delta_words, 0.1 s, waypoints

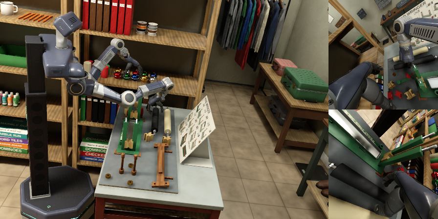R 92 1021 1919, 32 92 21, -95 29 14, 60, tips 15 9 124, 24 84 126, 6 85 125, -10 40 66, -21 39 59. L -97 814 1990, 0 100 0, -92 0 -38, 96, tips 15 12 123, 21 -106 124, 4 -106 125, -13 -107 122, -28 -104 102. Base. Camera 1114, 7 46 89, 99 -14 0

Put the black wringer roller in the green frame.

R down 9 near 4 tipnear 2 ccw 4 tipright 1 open 1t500499500i500501500m500500500r500500501l500500500 L right 0 tipaway 0 B500500500
